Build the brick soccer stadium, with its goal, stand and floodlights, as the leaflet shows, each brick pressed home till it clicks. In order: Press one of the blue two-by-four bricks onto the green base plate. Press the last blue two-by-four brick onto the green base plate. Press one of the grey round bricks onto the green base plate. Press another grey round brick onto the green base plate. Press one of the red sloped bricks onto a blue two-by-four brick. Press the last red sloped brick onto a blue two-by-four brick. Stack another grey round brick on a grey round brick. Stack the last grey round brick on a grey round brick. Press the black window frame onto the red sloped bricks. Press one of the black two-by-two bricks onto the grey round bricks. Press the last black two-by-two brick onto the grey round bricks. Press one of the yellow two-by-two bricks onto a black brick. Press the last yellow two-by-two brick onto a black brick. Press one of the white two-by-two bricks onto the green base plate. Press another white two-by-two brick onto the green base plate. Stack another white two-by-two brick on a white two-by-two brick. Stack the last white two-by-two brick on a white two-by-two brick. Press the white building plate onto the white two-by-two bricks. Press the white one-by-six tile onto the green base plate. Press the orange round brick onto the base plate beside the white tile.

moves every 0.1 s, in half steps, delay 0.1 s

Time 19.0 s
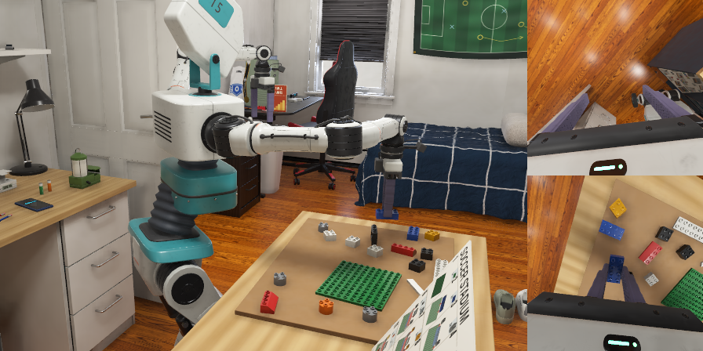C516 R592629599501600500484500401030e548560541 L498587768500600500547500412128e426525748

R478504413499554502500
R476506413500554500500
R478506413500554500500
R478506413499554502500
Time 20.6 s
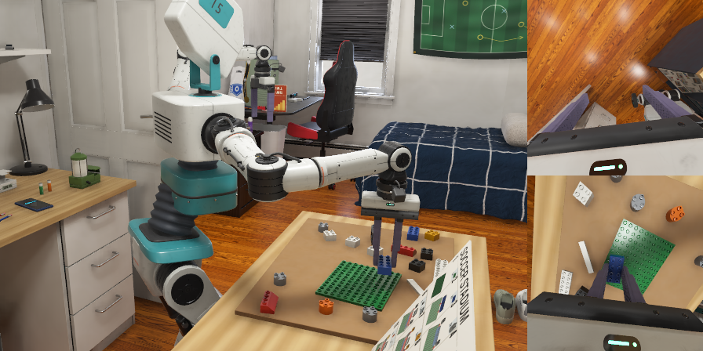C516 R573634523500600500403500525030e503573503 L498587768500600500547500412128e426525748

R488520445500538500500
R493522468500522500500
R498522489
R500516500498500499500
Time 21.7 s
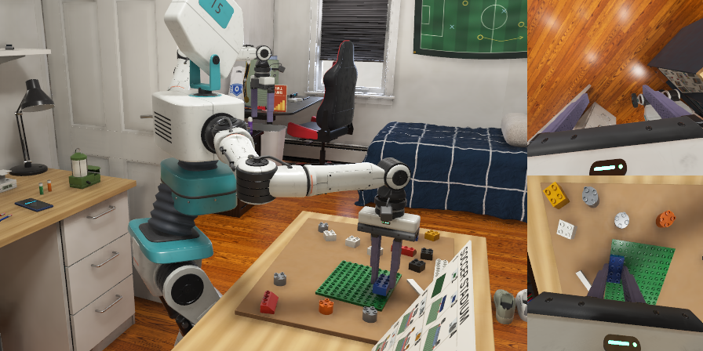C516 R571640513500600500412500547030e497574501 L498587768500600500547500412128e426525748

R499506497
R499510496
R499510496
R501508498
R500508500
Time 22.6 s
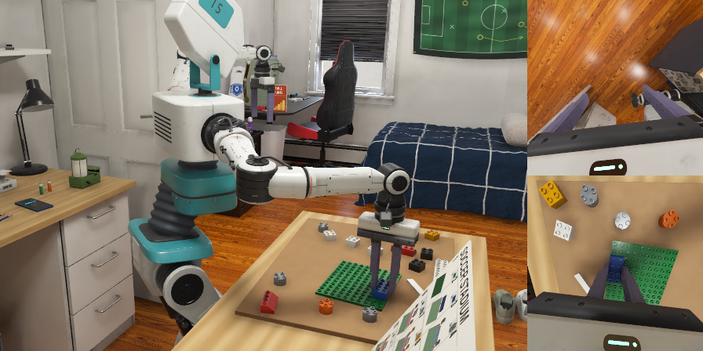C516 R571643513500600500412500547030e497574501 L498587768500600500547500412128e426525748

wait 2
R500510500
R500516500
R500520500
R500524500
R500526500e502506501
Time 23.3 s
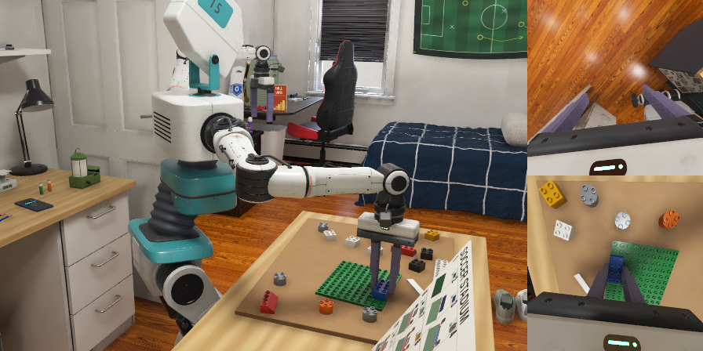C516 R571644513501600500412501547030e497574501 L498587769500600500547500412128e426525748

R500526500e502506501
Re502506501
hold
hold
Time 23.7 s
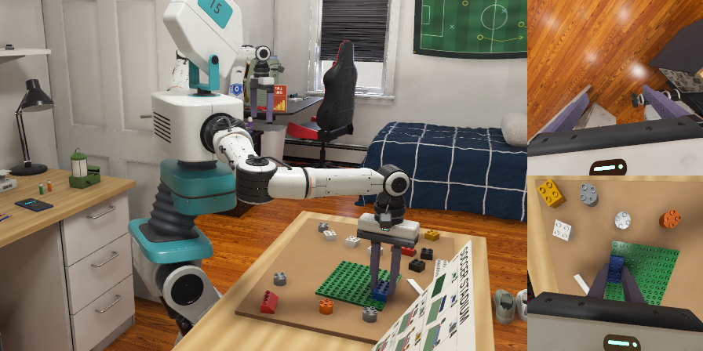C516 R571644513500600500412500547030e497575501 L498588769500600500547500412128e426526748

R500514500
R500502500500500500512
R500500500
R500498500
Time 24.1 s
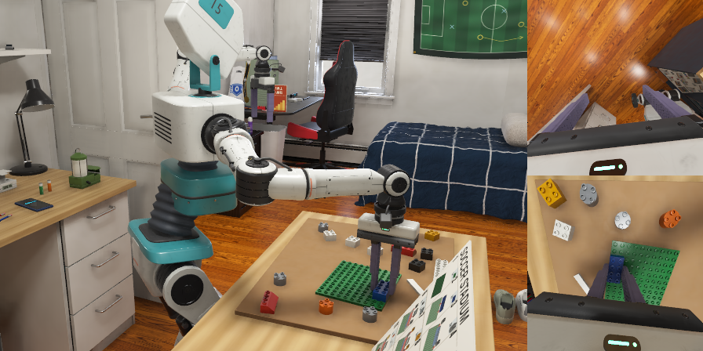C516 R571644513500600500412500547030e497575501 L498587768500600500547500412128e426526748

hold
hold
hold
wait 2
R500488500
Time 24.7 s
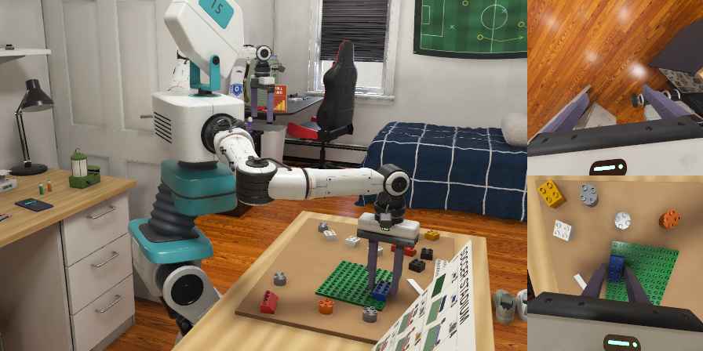C516 R571644513500600500412500547042e496575501 L498587768500600500547500412128e426526748

R502474505
R513464528
R527462554500498500497
R541474581499496502500
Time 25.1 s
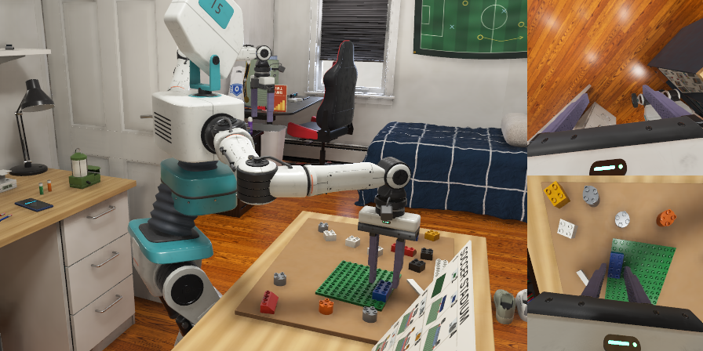C516 R572639515501600500412500547042e498574501 L498587768500600500547500412128e426526748

R547486598499494502500
R551496606
R551498606501496498500
R550498608503496499500
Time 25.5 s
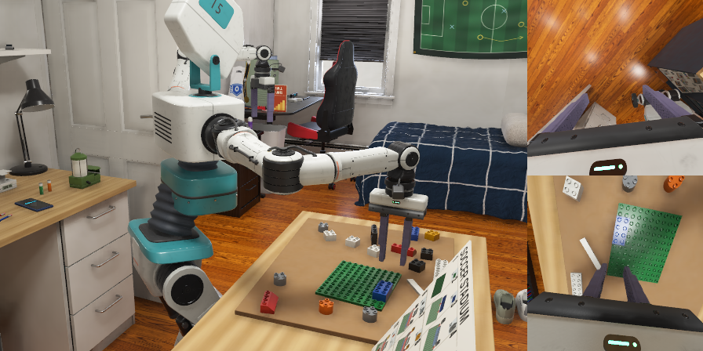C516 R581635532500600499410500544039e513570507 L498587768500600500547500412128e426526748

R551496606502496501500
R553496606500496500500e576476561
R551498606501496498500e574474567
R551496606501496498500
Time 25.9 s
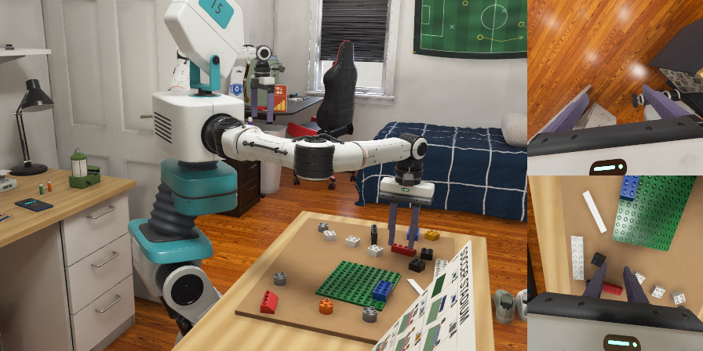C516 R593634558499600500409499541039e530565518 L498587768500600500547500412128e426525748

R551498606501496498500
R553498606501496498500
R552498604501494498500
R546498595
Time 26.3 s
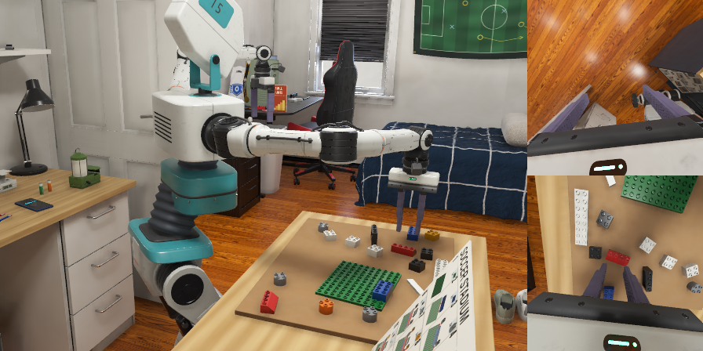C516 R605634581499600500408500539039e545562536 L498587768500600500547500412128e426525748

R541500585501496498500
R534508570
R526516552501498498500
R515520529
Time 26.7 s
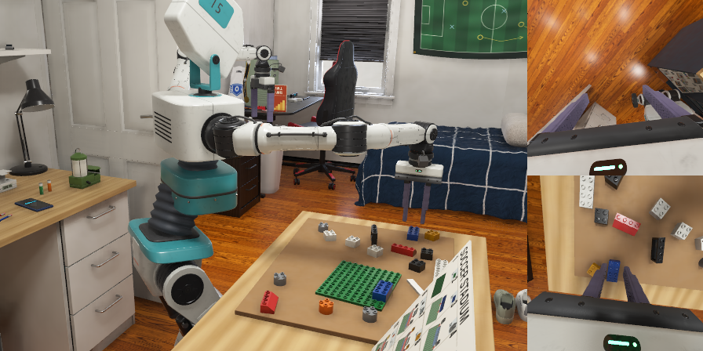C516 R613634599499600500407499536039e554562556 L498587768500600500547500412128e426525748

R505520508
R502516501
R501510498
R500504500
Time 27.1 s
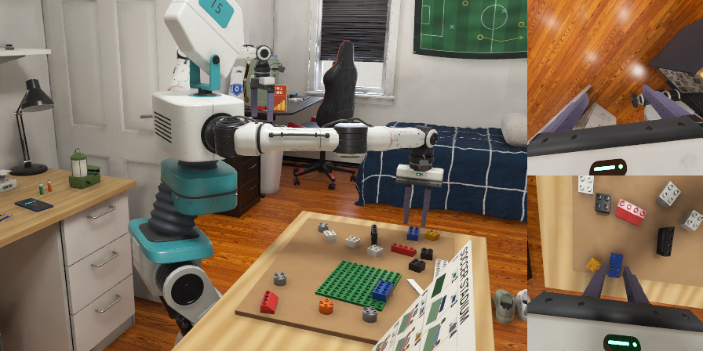C516 R615638604500600500406500535039e555564560 L498587768500600500547500412128e426525748

hold
hold
R499512502500500500497
R499524502
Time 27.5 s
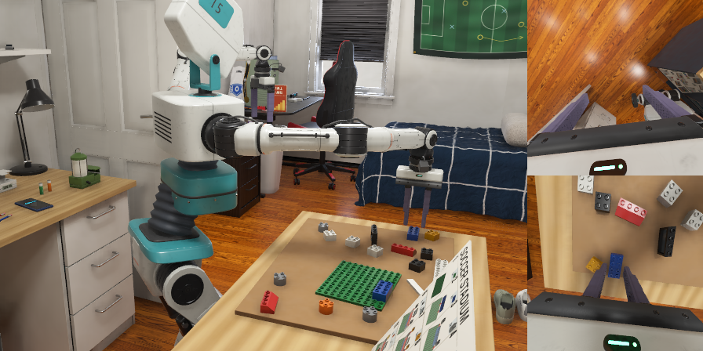C516 R615639604500600500406500535039e555564560 L498587768500600500547500412128e426525748

R499528502
R500526500
R500520500
R500514500
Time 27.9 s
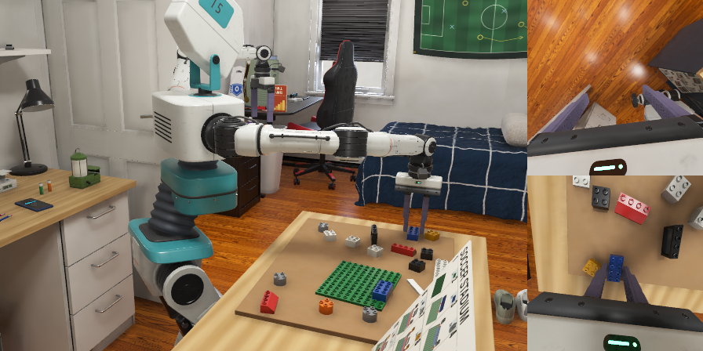C516 R615645604500600500406500535036e555566561 L498587768500600500547500412128e426525748

R500508500
hold
hold
R500500500500500500464
hold
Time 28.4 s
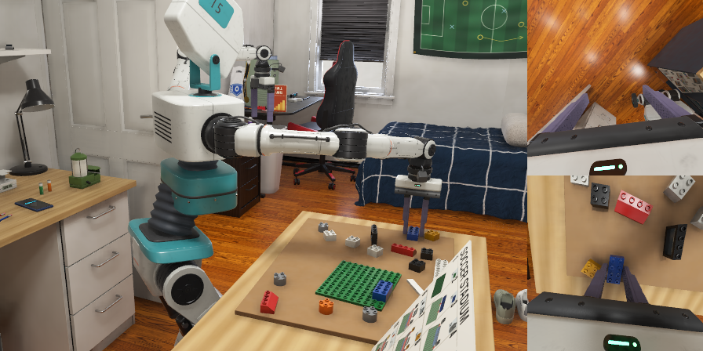C516 R615646604500600500406500535036e555567561 L498587768500600500547500412128e426525748

hold
hold
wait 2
R500488500e498488499
R497474497e499480496
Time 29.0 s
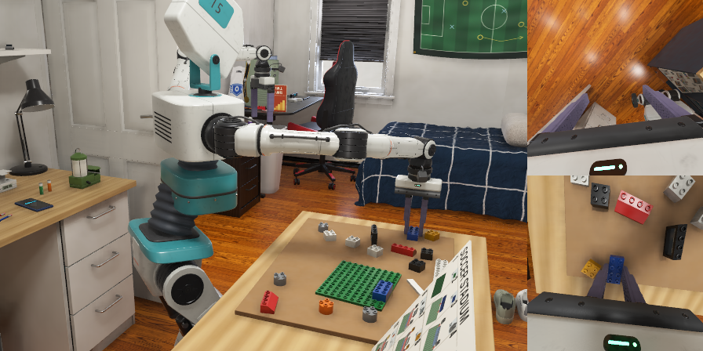C516 R615646604500600500406500535030e555567561 L498587768500600500547500412128e426525748

R488462474500502500500
R475460446
R463468421502504501500
R454482405501506503500
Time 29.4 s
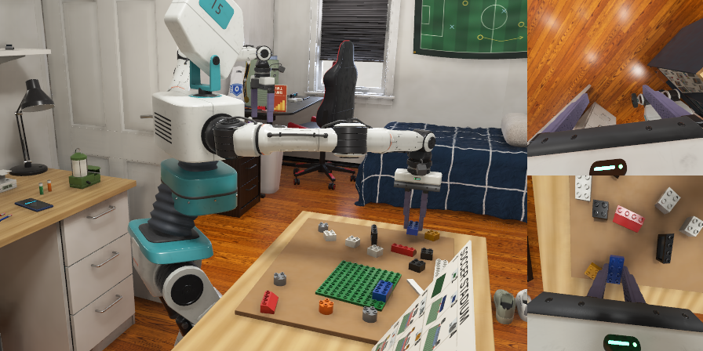C516 R613639599501600500407501536030e553563553 L498587769500600500547500412128e426526748

R450490397
R450492397499504502500
R451492395499506502500
R451492395499506502500
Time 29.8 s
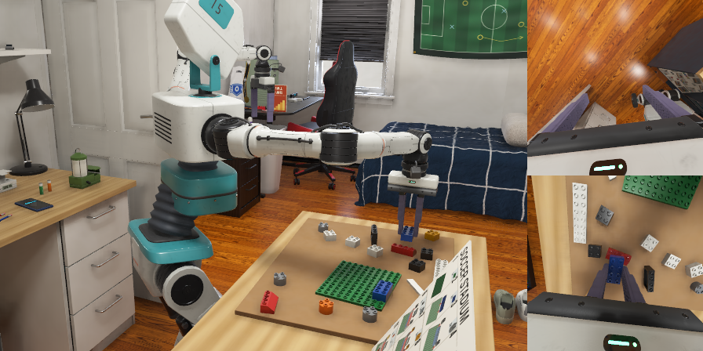C516 R602636577501600500408500539030e542563531 L498587768500600500547500412128e426526748

R450492397
R450492397499504502500
R452492398499506502500
R453492400
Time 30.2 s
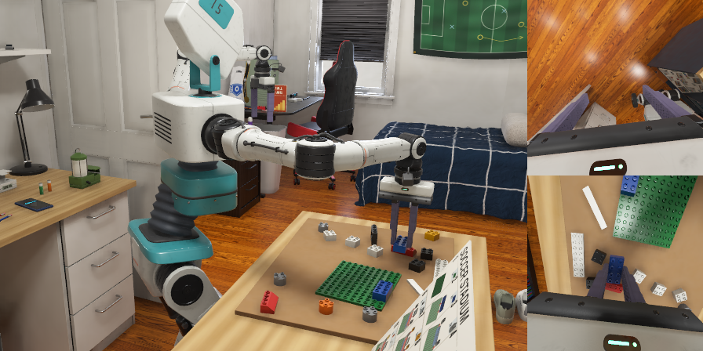C516 R591634554500600500410500543030e527566515 L498587768500600500547500412128e426526748

R455494407497504501500
R460498417497504501500
R468506431500504500500
R475514446
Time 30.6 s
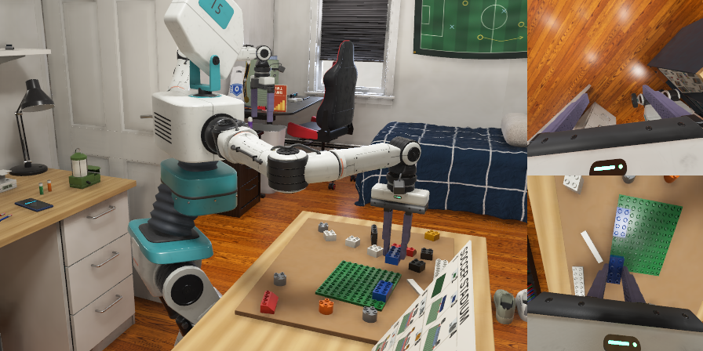C516 R582633534500600500411500545030e512570506 L498587768500600500547500412128e426526748

R487518470
R497520490
R500516500
R499510502e501510503
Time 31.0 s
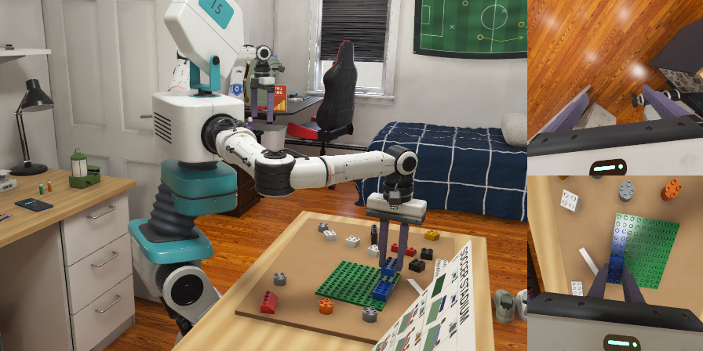C516 R578637526500600501411500546030e506571504 L498587768500600500547500412128e426526748

Re502508501
hold
hold
hold
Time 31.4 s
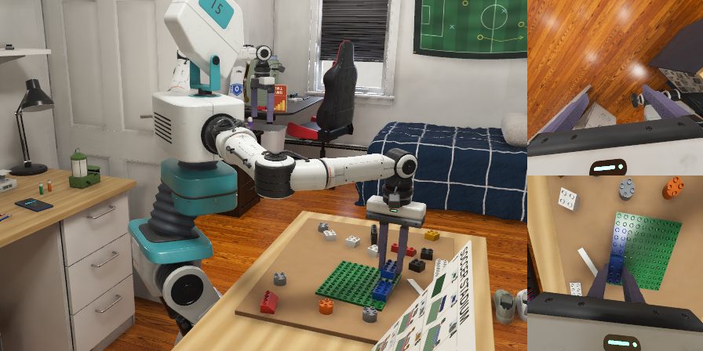C516 R578638527500600500411500546030e506572504 L498587768500600500547500412128e426526748

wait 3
R500508500
R502516501500502500500
R502518501
R502514501
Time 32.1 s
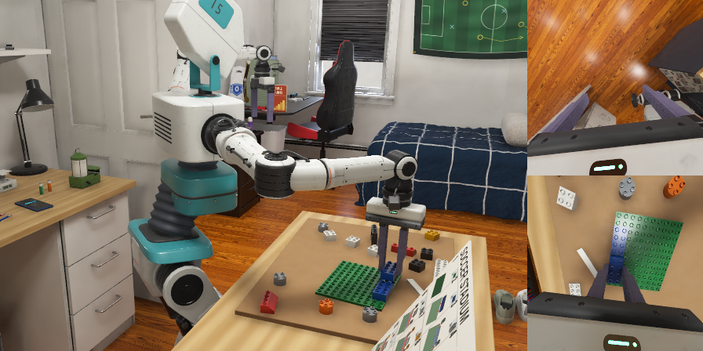C516 R578640527500600500412500547030e507572504 L498587768500600500547500412128e426526748

R500510500
R498510499
R499508497
R501508498
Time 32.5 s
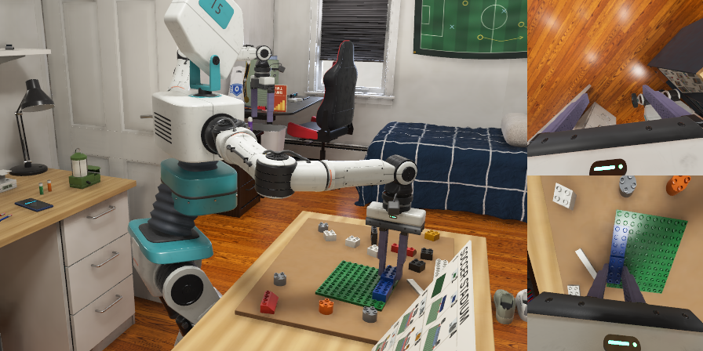C516 R578642527500600500412500547030e507572504 L498587768500600500547500412128e426526748

R500508500
R500506500
R500506500
R500508500
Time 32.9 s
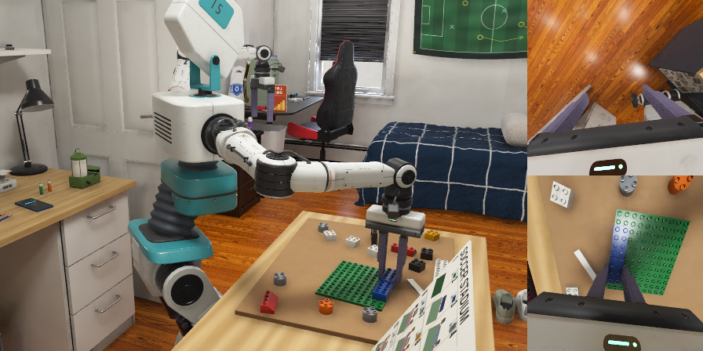C516 R578644527500600500412500547030e507572504 L498587768500600500547500412128e426526748

hold
hold
R500512500
R500516500
R500520500
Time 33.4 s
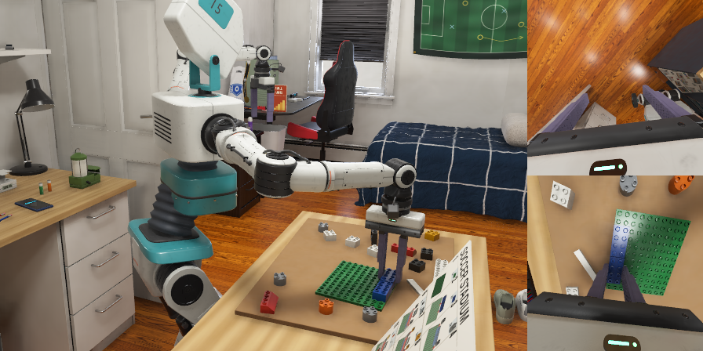C516 R578644527500600500412500547030e507572504 L498587768500600500547500412128e426526748

R500524500
R500528500
R500528500
hold
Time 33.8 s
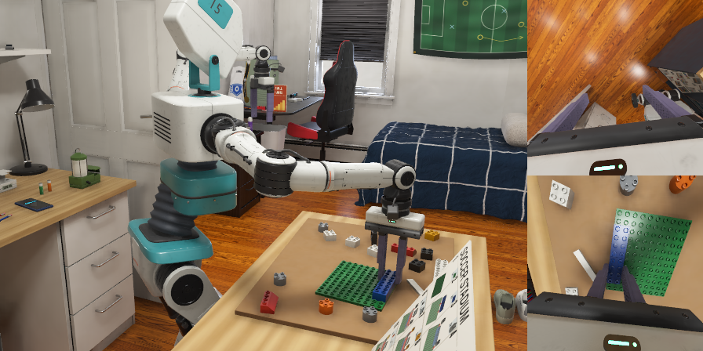C516 R578645527501600500412501547030e507572504 L498587769500600500547500412128e426526748

R500528500
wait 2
R500514500
R500502500499500502512
R500500500
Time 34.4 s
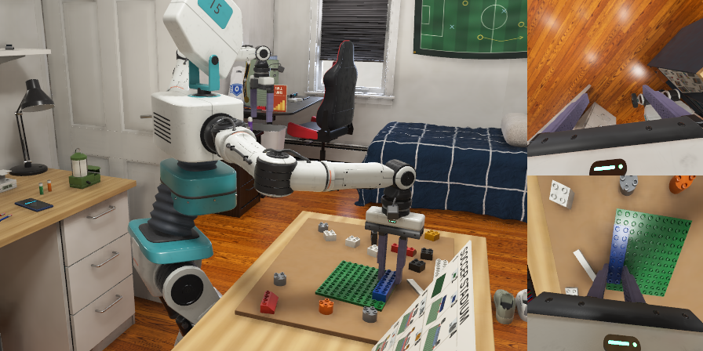C516 R578645527500600500412501547030e507572504 L498588769500600500547500412128e426526748

R500500500
hold
hold
hold
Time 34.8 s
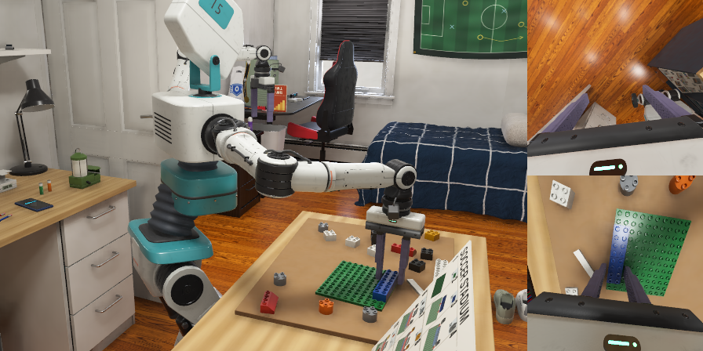C516 R578645527500600500412500547042e507572504 L498587768500600500547500412128e426526748

hold
hold
R500484500
R498468506500500500504
R489460530501498498500
